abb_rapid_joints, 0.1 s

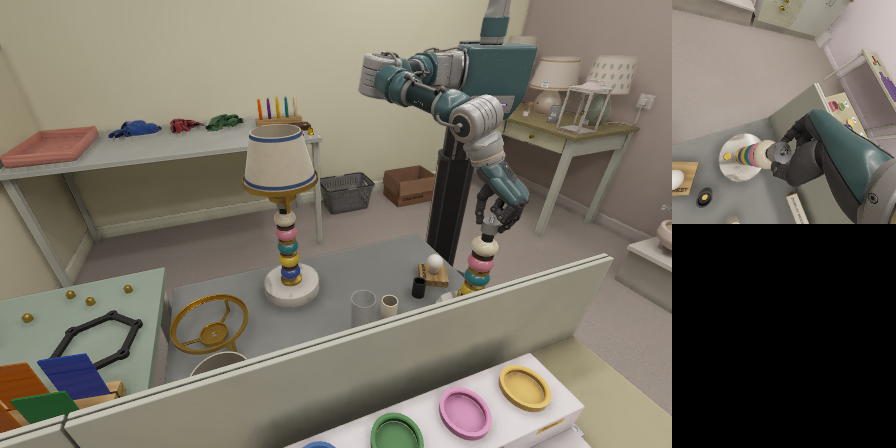R joints 95 36 -102 73 110 -58 -32, 639 -108 298, -7 -15 -99, 45 88 -16, 17, tips 15 25 124, 15 68 125, 7 45 62, -10 42 56, -22 42 51. Torso joints 750. Base. Camera 1259 -374 659, -85 -9 -52, -9 100 -1
MoveAbsJ [94.7,35.6,-101.7,72.9,110.0,-57.9,-31.6], vmax, fine, tool0;
g_MoveTo 17.0;
Set_thumb [14.9,24.5,124.1];
Set_index [14.7,67.8,125.5];
Set_middle [6.7,45.3,62.3];
Set_ring [-9.8,42.2,56.1];
Set_little [-22.0,41.7,51.0];
Set_torso [749.7];
Set_base [0.0,0.0,0.0];

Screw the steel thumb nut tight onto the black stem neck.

MoveAbsJ [101.7,36.7,-111.9,81.4,99.4,-49.1,2.8], vmax, fine, tool0;
g_MoveTo 1.5;
Set_thumb [17.7,40.7,120.0];
Set_index [17.7,50.8,120.8];
Set_middle [6.7,45.4,62.1];
Set_ring [-9.9,41.6,56.2];
Set_little [-21.4,41.0,51.8];
Set_torso [747.5];
Set_base [0.0,-0.1,0.0];
